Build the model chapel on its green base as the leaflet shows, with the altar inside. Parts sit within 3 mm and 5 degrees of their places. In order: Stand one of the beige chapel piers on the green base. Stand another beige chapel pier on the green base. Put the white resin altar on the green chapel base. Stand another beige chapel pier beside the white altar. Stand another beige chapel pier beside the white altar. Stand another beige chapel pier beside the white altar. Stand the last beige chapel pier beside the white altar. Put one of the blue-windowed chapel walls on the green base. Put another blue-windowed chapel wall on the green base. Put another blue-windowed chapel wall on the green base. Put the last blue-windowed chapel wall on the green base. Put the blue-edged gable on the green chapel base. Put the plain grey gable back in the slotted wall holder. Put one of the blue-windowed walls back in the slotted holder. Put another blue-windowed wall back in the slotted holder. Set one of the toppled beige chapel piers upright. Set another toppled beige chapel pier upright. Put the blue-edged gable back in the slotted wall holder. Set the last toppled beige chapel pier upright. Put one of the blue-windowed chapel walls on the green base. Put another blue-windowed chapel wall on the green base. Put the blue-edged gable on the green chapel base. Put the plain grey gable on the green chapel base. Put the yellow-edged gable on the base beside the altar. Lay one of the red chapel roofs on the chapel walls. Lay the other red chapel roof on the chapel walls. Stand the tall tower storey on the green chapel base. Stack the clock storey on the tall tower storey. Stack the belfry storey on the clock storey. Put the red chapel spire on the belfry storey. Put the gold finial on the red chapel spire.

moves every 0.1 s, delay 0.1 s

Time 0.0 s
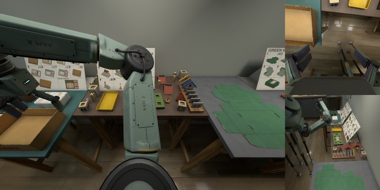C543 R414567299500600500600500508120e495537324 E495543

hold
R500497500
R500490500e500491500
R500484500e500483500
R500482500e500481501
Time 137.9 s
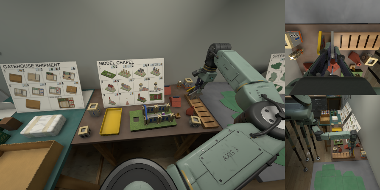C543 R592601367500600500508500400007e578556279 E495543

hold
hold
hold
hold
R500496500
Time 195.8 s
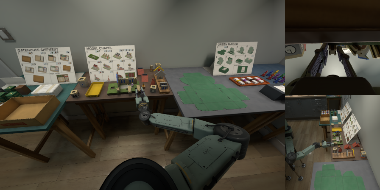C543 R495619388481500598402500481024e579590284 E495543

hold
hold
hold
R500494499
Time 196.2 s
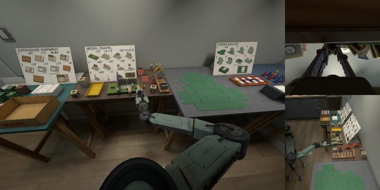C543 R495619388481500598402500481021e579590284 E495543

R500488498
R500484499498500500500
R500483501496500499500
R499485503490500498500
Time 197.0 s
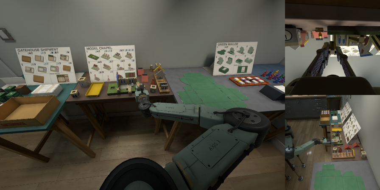C543 R494610389482519596402500481021e578566286 E495543

R497487506480501496500e479446499
R498487506480501496500e480455498
R497486507480501497500e478459501
R496488507480501497500e477466504
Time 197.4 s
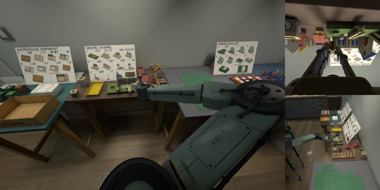C543 R493604391485546587401500483021e569542286 E495543

R496490507480501497500e480478508
R497493506480500497500e488496514
R498496505480500497500e494511520
R498499504480501497500e496523526
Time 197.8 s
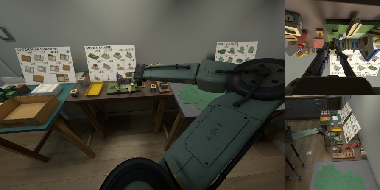C543 R492599394488569571401500484021e562534290 E495543

R497500504480501497500e493528530
R497500503480500497500e489529532
R498500503480500496500e484529534
R498500504480501496500e479528535
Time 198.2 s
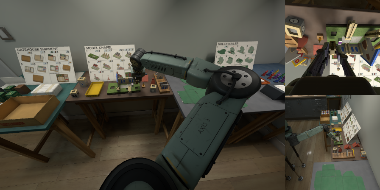C543 R491598396491587549401499485021e559544301 E495543

R497501505480501496500e472519533
R497501506481501496500
R497500506482501496500
R498499504485501497500
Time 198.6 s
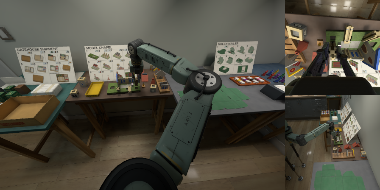C543 R490598398496597522401499486021e549552314 E495543

R498500503488500498500
R499500502492500498500
R500501501494500498500
R500501501
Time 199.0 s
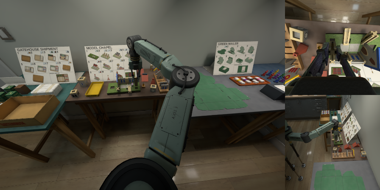C543 R489598399499600504401499486021e537553322 E495543

R500501502498500500500
R499502501
R500502500
R500502500
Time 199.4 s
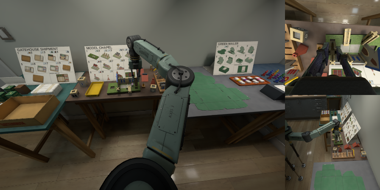C543 R489599399500600500401500486021e535554323 E495543

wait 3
R500500500
hold
hold
R500504500500501500500
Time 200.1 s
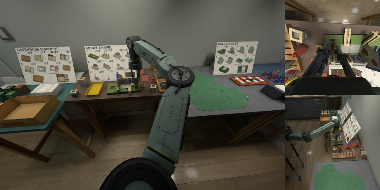C543 R489600399500600500401500486021e535554323 E495543

R500507500
R500510500500501500500e502501500
R500510499500501500500
R500508499
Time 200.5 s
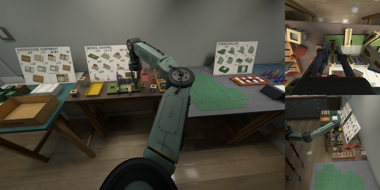C543 R489603399500600500401500488021e535555323 E495543

R500506500
R500505501
R500505500
R500506500
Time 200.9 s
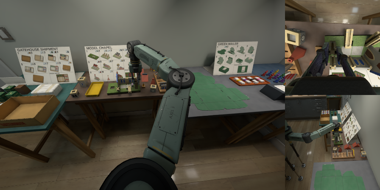C543 R489606399500600500401500488021e536556323 E495543

R500506500
hold
R500501500
hold
hold
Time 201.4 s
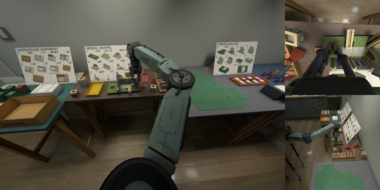C543 R489607399500600500401500488021e537557323 E495543

R500501500500500500512
hold
hold
hold
hold
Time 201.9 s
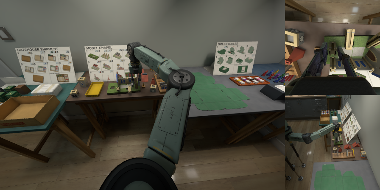C543 R489608399500600500401500488033e537557323 E495543

hold
R500497500
R500491499
R500482498500500500505
R500474496e497486497
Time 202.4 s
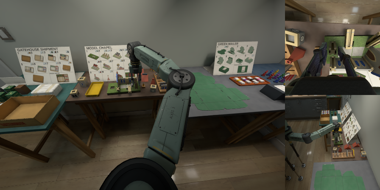C543 R489607399500600500401500488033e537557323 E495543

R499476494504500500500e505483492
R498486492510500501500
R498496491515500502500
R497500489518500503500
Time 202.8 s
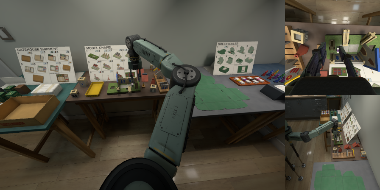C543 R488597397500600507401500488038e540551320 E495543

R496501488520500503500
R496501487520499504500e533497473
R496501487519499504500
R497501487519499503500
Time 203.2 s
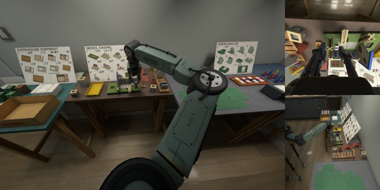C543 R487598392496594534401500488038e554550309 E495543

R496502488519499503500
R496503489519499503500
R496504489519500504500
R496504490519500504500
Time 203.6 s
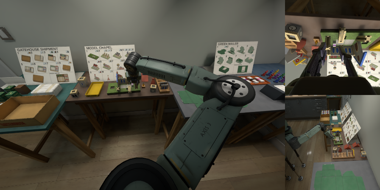C543 R485598387492581558401500486038e564551299 E495543

R496506490519499503500
R495508489520499503500
R495510489520499503500
R495511490520499503500
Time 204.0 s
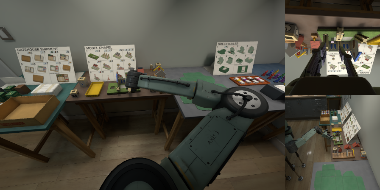C543 R483601383488561578401499486038e571557294 E495543

R495512491519500503500
R496514492519500503500
R495514493520500503500
R495514493520500503500
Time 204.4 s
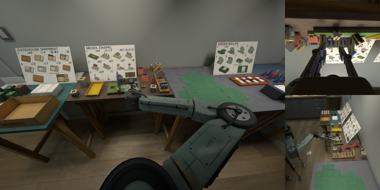C543 R481606379485537592401499485038e575574292 E495543

R495515493520499503500
R496514494519499502500
R497513496515500502500
R497514498510500501500
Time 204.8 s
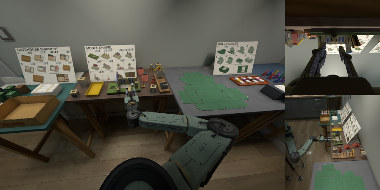C543 R479612376483510598401500483038e575595290 E495543

R498513500505500501500
R499511501502500500500
R500508502
R500505501
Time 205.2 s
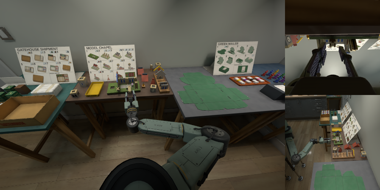C543 R478617375484500599401500484038e574603288 E495543

R500503501
R500502501
hold
hold
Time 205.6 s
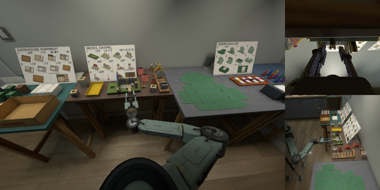C543 R478618376484500599401500484038e574604288 E495543

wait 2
R499500505
R498500510
R498500514
R497499515
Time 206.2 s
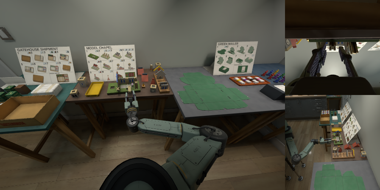C543 R478619378484500599401500484038e573604290 E495543

R497499515
R498500513
R499500509
R499500504
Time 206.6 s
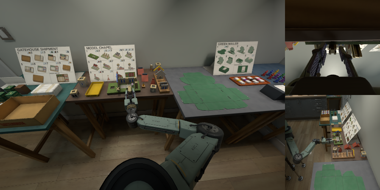C543 R477618383484500599401500484038e571604293 E495543

hold
hold
R500500500500500500462
hold
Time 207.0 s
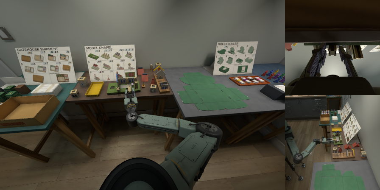C543 R477618385484500599401500484038e571604294 E495543

hold
hold
hold
hold
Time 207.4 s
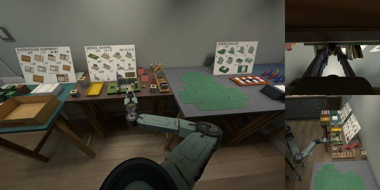C543 R477618385484500599401500484022e571604294 E495543

hold
hold
R501494499
R501488499
R500484499498500500500
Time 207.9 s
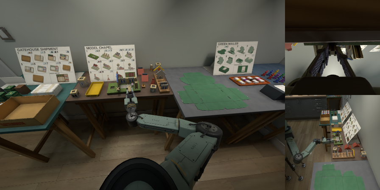C543 R477618385484500599401500484021e571604294 E495543

R499484501495500500500
R499485503490500499500
R499488504485500497500
R498489504482500497500
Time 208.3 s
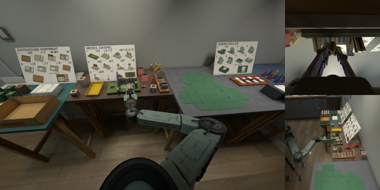C543 R477611385484507598401499484021e572596295 E495543

R497489505481500497500
R497488506480500497500
R497488506480500497500
R497488506480501497500
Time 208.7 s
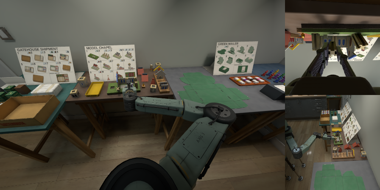C543 R476607387485534593401499484021e570577300 E495543

R497489506480501497500
R497490507481500497500
R497491507481500497500
R497493506480500497500
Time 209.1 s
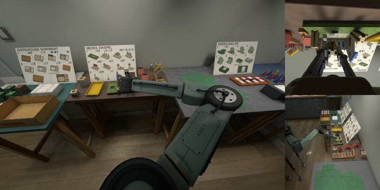C543 R475602390487559580401499485021e564559303 E495543

R498496505480500497500
R498498504481500497500
R498499504480501497500
R498499503480501497500
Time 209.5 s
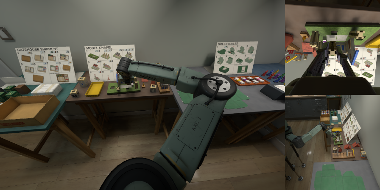C543 R474600393490579560401499485021e557552308 E495543

R498499503481500497500e475495517
R498499504481500497500
R498499506481500496500
R498500506481501496500
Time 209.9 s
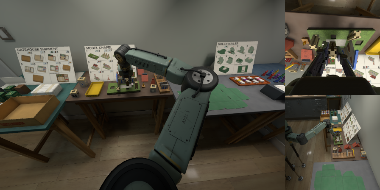C543 R473599394494593536401499486021e546550315 E495543

R497500506482501497500
R497500504485500497500
R498500503488500498500
R499501502491500498500e480501508
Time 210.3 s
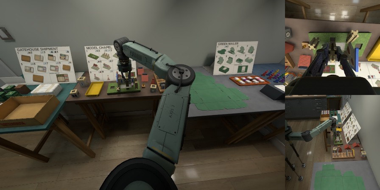C543 R472599396498599511401499486021e533552323 E495543

R500501501494500499500
R500501501497500499500
hold
R500502501
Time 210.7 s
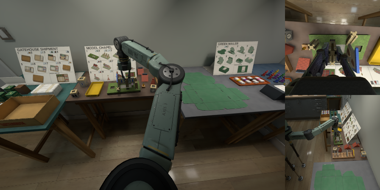C543 R471600397500600500401500486021e527553326 E495543

R500503501
hold
hold
R500500500
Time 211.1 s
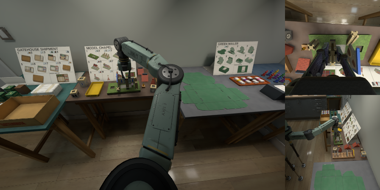C543 R472601397500600500401500486021e527553327 E495543

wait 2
R499503500499500500500
R499506499
R500509499
R500509499
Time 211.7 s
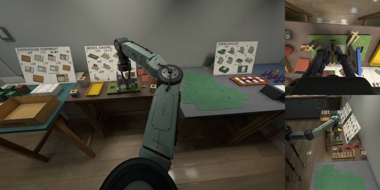C543 R471602397500600500401500486021e526554327 E495543

R500508500
R500507500499501500500
R500505500
R500505500
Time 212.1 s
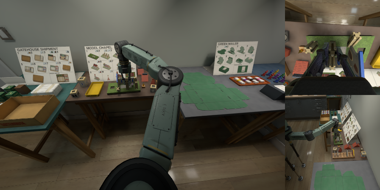C543 R471605397500600499401500487021e527556327 E495543

R500506500
R500507500e502500499
hold
hold
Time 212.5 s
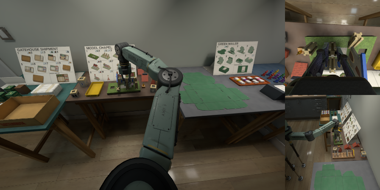C543 R471608397500600499401500487021e527557327 E495543

hold
R500501500500500500512
hold
hold
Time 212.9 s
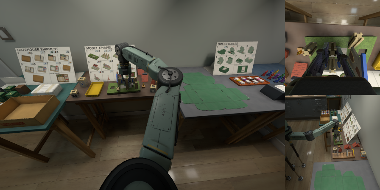C543 R471608397500600499401500487022e527557327 E495543

hold
hold
hold
R500497500
R500491500
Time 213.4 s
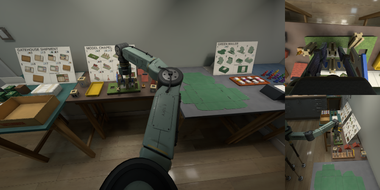C543 R471608397500600499401500487033e527557327 E495543

R500482500
R500473500
R498466501501500500487e492484497
R493465504502499501500e487482498
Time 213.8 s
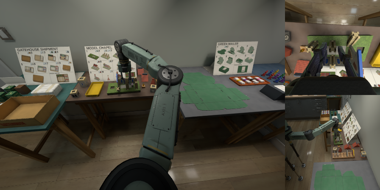C543 R471602397500600499401500487033e526554327 E495543

R484468509506500501500
R472472516511500501500
R467480517513500501500
R469489511511500501500
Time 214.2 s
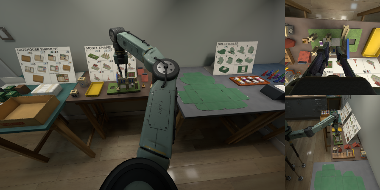C543 R465588401499600507401499487020e520548326 E495543

R477497504508500501500
R484501501e496496499
R491502500503500500500e498497499
R494502500e499499500
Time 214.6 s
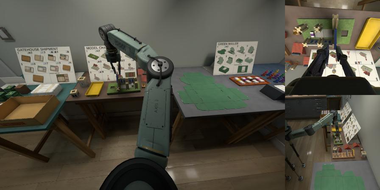C543 R455585403498598519401500487020e515546327 E495543

hold
R498500500
hold
hold
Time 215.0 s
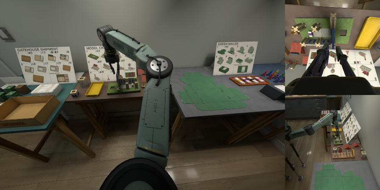C543 R453586403498598520401501487020e515546327 E495543

hold
hold
R500503501
R499507501
R499511502
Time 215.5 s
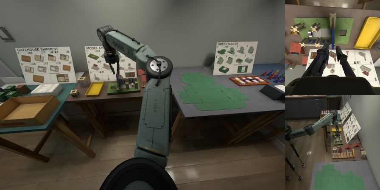C543 R453587404498598520401500487020e515546327 E495543

R499513502501500501500
R499515503
R500516504500500500500
R500514504
